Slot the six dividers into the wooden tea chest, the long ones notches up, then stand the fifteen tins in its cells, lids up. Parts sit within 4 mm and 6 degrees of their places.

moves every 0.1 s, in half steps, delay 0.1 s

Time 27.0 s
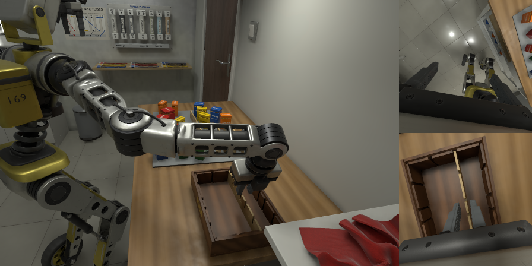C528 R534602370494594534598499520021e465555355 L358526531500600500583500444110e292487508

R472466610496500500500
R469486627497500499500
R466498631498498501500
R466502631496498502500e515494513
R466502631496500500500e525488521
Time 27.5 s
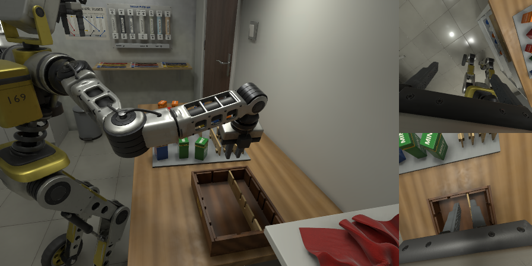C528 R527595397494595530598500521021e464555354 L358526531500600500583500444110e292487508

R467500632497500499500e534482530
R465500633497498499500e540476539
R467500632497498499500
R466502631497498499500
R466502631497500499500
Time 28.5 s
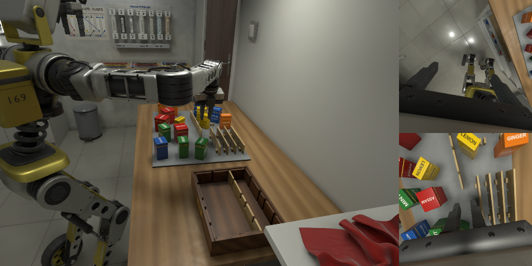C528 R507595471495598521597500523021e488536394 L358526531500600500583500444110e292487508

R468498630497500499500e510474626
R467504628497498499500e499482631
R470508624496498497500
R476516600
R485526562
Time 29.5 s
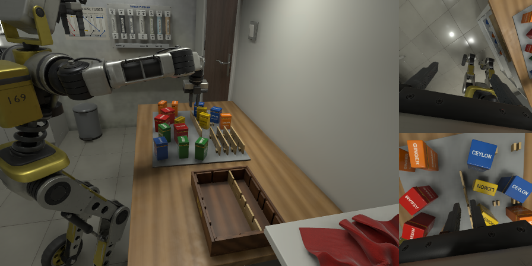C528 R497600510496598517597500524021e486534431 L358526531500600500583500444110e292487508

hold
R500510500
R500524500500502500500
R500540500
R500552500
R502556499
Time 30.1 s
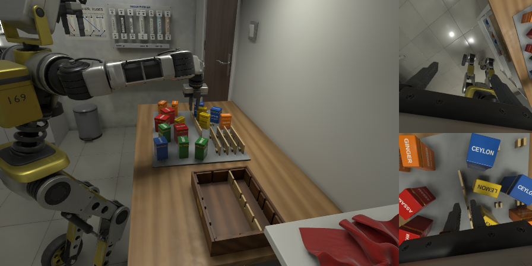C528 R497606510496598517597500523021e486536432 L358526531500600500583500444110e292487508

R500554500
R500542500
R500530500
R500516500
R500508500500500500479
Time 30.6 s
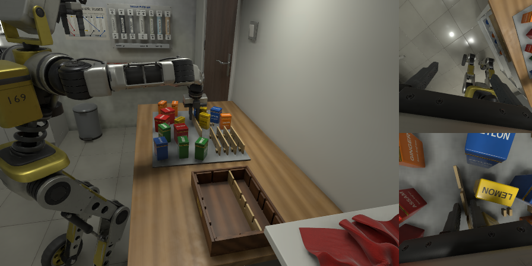C528 R497618510496598517597500523021e486542434 L358526531500600500583500444110e292487508

hold
hold
hold
R500496500
R500480500
R500456500
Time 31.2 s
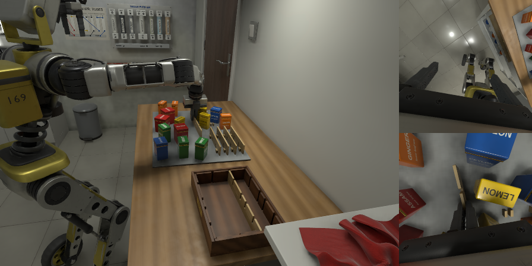C528 R497618510496598517597500523004e486541433 L358526531500600500583500444110e292487508

R500420500
R502394495500502500500e500450482
R510396473500516500500e503446463
R518416448500532500500
R527454421500548500500
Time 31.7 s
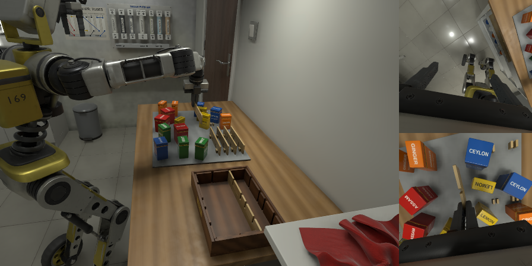C528 R498597508497598518598500518004e486532428 L358526531500600500583500444110e292487508

R533484405500558500500
R535500400501562502500
R536500402500562500500
R537500399500560500500
R535500400500560500500
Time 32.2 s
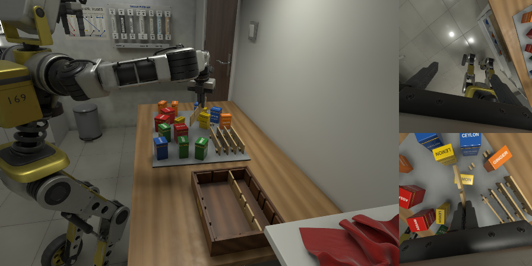C528 R507591484506598518594500466004e488530404 L358526531500600500583500444110e292487508

R534502398500562500500
R531502397500562500500
R529500396499562498500
R527500397499562498500
R524500396500562500500
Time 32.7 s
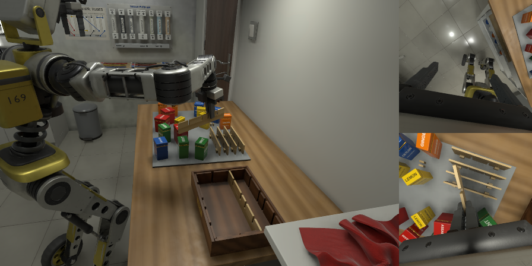C528 R516591453517598511555500417004e482541377 L358526531500600500583500444110e292487508

R522500395500562500500
R519500394499562498500
R515500396497560499500e465542454
R513500395497560499500e463548458
R510500394499562498500
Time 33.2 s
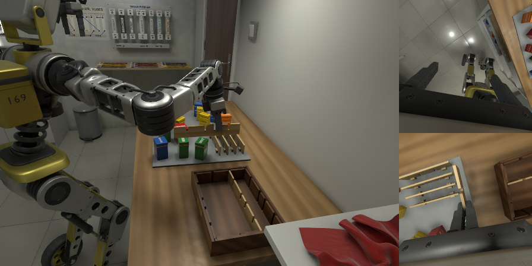C528 R522591424521598500501500400004e473553362 L358526531500600500583500444110e292487508

R507500393499562498500
R505500392497562499500
R503500393497562499500e462506465
R500500392498562501500e460486461
R498498391498560501500e461476463
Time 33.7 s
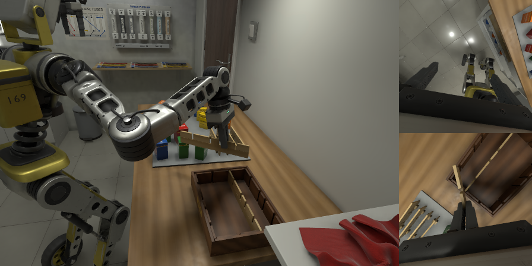C528 R523591398519597489450500413004e464558355 L358526531500600500583500444110e292487508

R498498391497560499500e466474470
R498500393497562499500e467466471
R497502395499562498500e468464475
R497516400499558498500e476470482
R495534410497550499500
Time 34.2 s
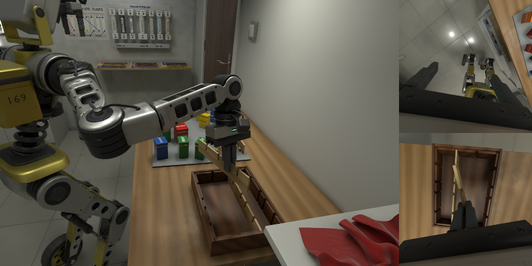C528 R523592366509597479408500461004e453549345 L358526531500600500583500444110e292487508

R497544442498532501500
R500542476500514500500
R500526496
hold
hold
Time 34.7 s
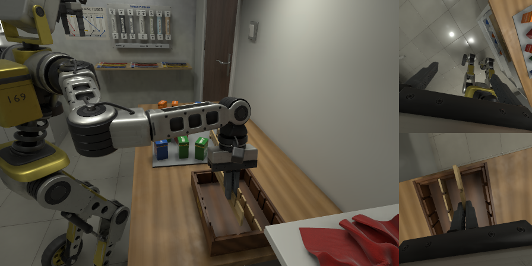C528 R522601355505597477402500480004e451549344 L358526531500600500583500444110e291487508

R501500502500500500500
hold
R500504500
R500520500
R499538503
R499530507
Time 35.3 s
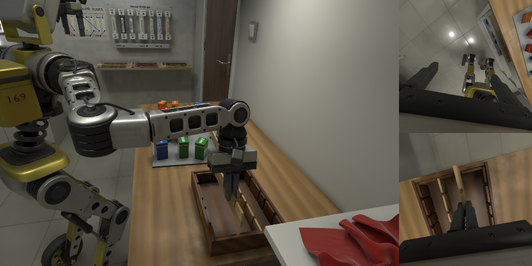C528 R522603355505597477402500480004e451549344 L358526531500600500583500444110e291487508

R498514510502500499500
R499510507507500501500
R501516502510500502500
R503524501508498503500e498514501
R500530500505500502500
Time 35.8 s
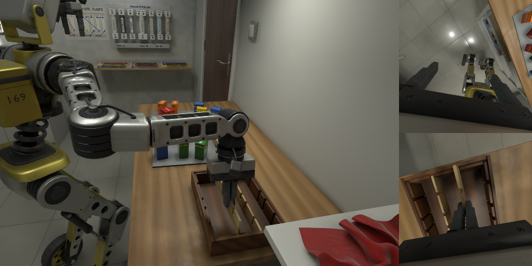C528 R522609356504598481402500480004e451551344 L358526531500600500583500444110e291487508

R500534500
R500536500
R500528500
R500516500
R500506500
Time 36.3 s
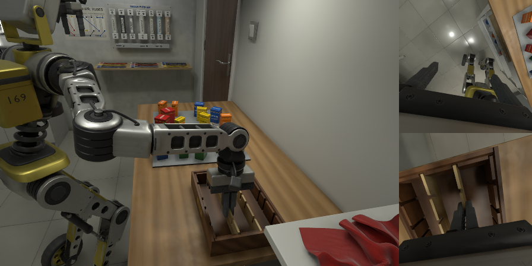C528 R522617356503598483402500480004e452552345 L358526531500600500583500444110e292487508

hold
hold
R500500500500500500513
hold
hold
hold
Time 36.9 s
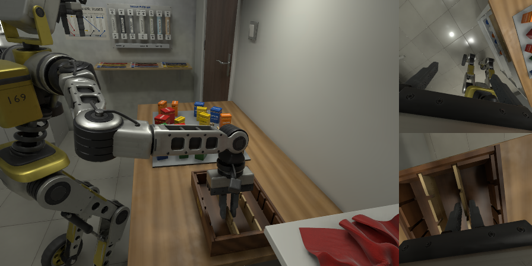C528 R522618356503598483402500480017e452552345 L358526531500600500583500444110e292487508

R500490500
R500472500
R500440500500500500504e494496496
R499406503e494492496
R500402529e508486503
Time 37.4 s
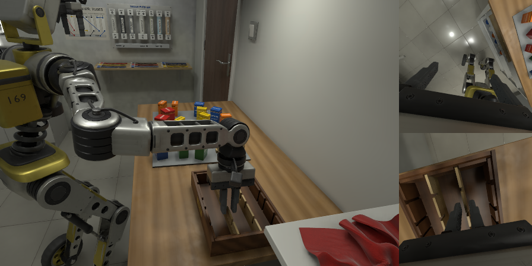C528 R522611356503598483402500480020e451551344 L358526531500600500583500444110e292487508

R499430573500500500500e526490514
R501464612
R502486627
R499498631500502500500
R498500633
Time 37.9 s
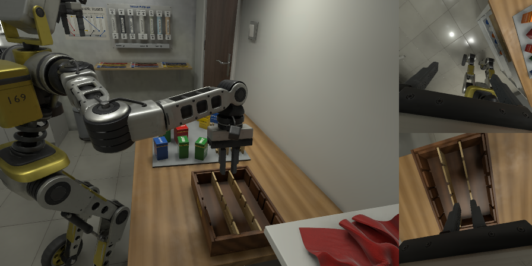C528 R522595377504598483402500480021e459549349 L358526531500600500583500444110e292487508

R500500632
R499500631501502502500
R499502631
R499500631
R500500632
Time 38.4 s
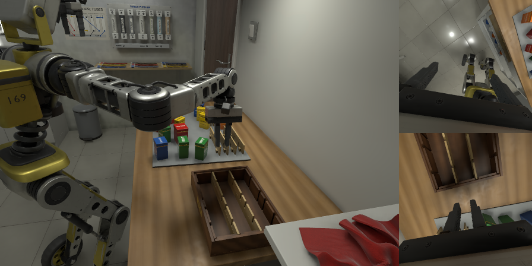C528 R522595416503598483402500482021e479544370 L358526531500600500583500444110e292487508

R502500632500502500500
R500502628e541484602 Le500500500
R498508624e530482603
R501514601
R500526562502500499500
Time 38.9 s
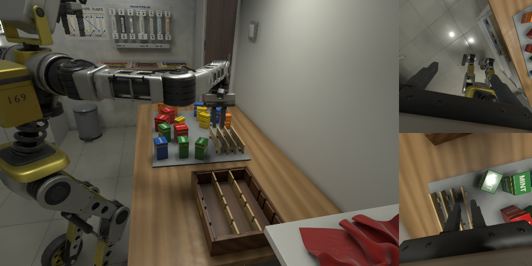C528 R521596448502598482401499483021e488541393 L358526531500600500583500444110e292487508

R501524526
R501512506
hold
R500500500
hold
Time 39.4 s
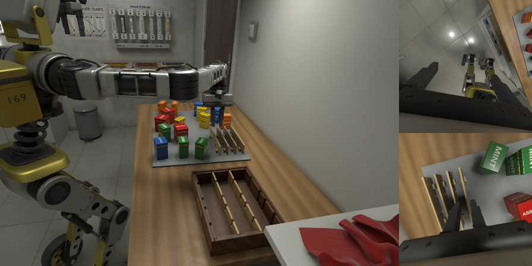C528 R521600457503599483401500483021e489542401 L358526531500600500583500444110e292487508

R501502502
R498506505
R496510506
R496512506
R498518505
R499528503
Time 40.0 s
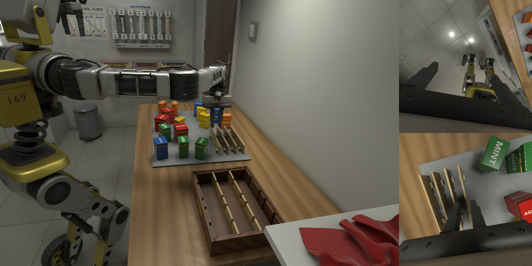C528 R521603458503599483401500483021e489543402 L358526531500600500583500444110e292487508

R500542500
R500556500
R500558500
R500548500
R500530500
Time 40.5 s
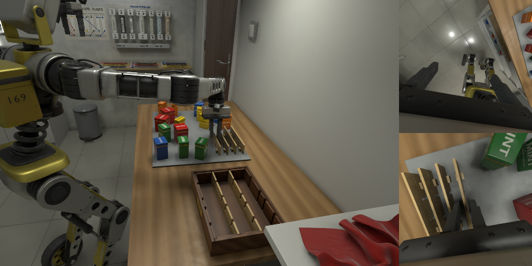C528 R521616458503598483401500483021e490547404 L358526531500600500583500444110e292487508

R500514500
R500504500500500500479
R500502500
hold
hold
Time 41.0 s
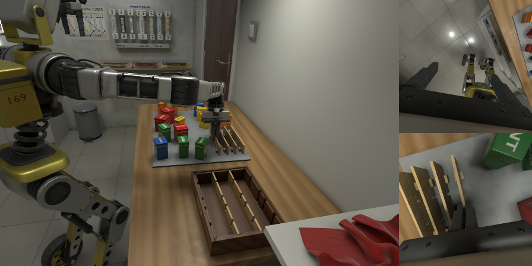C528 R521618458503598483401500483004e490548404 L358526531500600500583500444110e292487508

R500490500
R500470500
R500434500
R500398500
R507390481500492500500
R518408443497476499500
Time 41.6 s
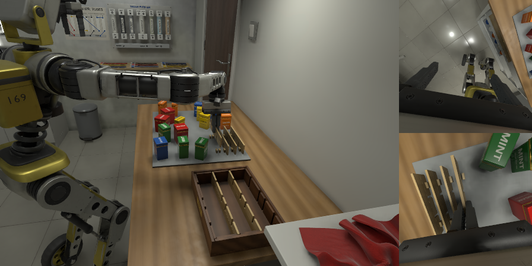C528 R521605458503599483401500483004e489544402 L358526531500600500583500444110e292487508

R531440406496462500500
R538474383496452500500
R540496373497446499500
R540500369497444499500
R535500367496444497500
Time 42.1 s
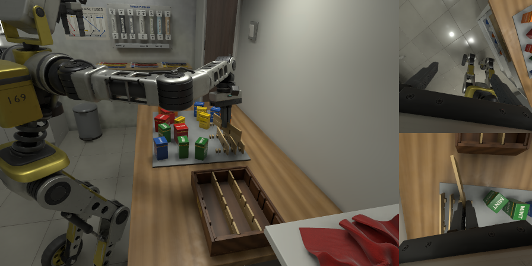C528 R530591430511598484417500445004e482543377 L358526531500600500583500444110e292487508

R529500367496444497500
R520500367496442497500e437520417
R511500367498442496500e432528421
R502500367498444496500e429530429
R495500367498444496500
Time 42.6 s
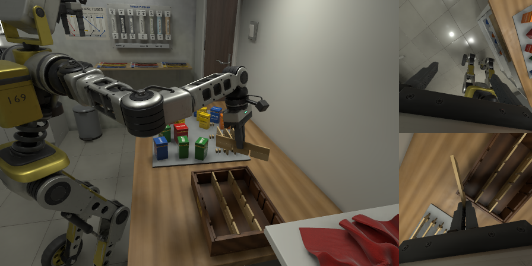C528 R536591394521597491456501410004e465549354 L358526531500600500583500444110e292487508

R488500366498442496500
R484500366497442499500
R483510373499446498500e440516466
R483530384498450496500e449522475
R486544414498462496500e462520485
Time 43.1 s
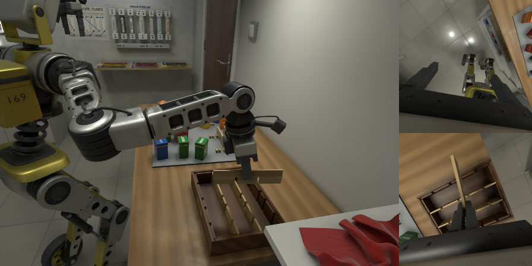C528 R532593358525597502506501400004e448554343 L358526531500600500583500444110e292488508

R492548455499480498500e480518494
R498538486e493512499
R501518497500498500500
hold
hold
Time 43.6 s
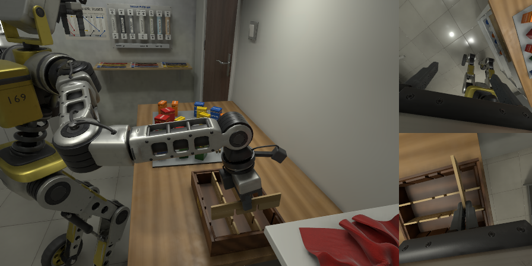C528 R531602349526596505520500402004e445556342 L358526531500600500583500444110e292487508

hold
R500520500
R498538501
R496532500
R491514500499500503500
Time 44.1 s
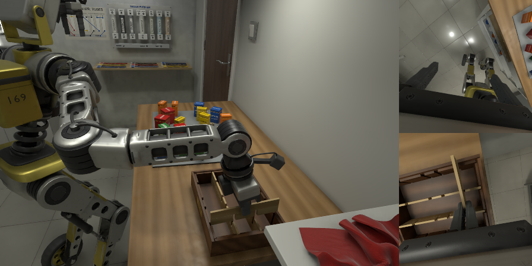C528 R531607349526596505520500402004e445558342 L358526531500600500583500444110e292487508

R493508499497500508500
R497512499498500514500
R500520500498500514500
R500530500
R500536500500500504500
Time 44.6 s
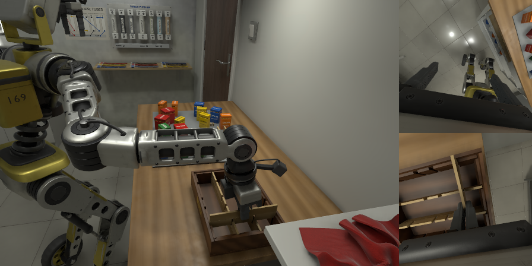C528 R531611349518598504520500402004e448556343 L358526531500600500583500444110e292487508

R500536500e507512506
R500528500e502512504
R500516500
R500506500
hold
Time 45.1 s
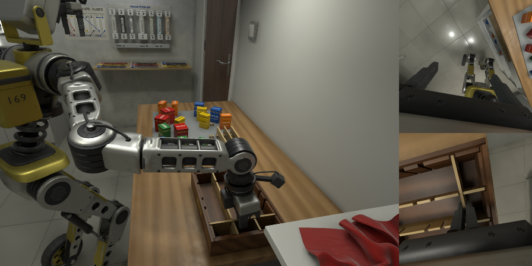C528 R531618349517598504520500402004e449558344 L358526531500600500583500444110e292487508

hold
R500500500500500500513
hold
hold
hold
R500490500
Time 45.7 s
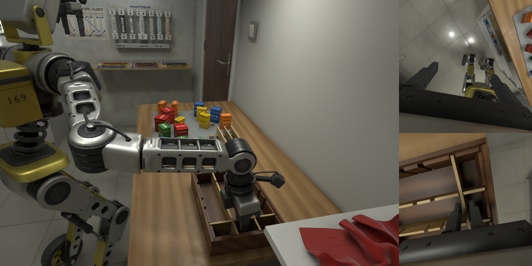C528 R531618349517598504520500402017e449558344 L358526531500600500583500444110e292487508

R500472500
R501442502500500500504
R501408502e501478497
R502404528500490500500e507480501
R504430571500472500500e519482507
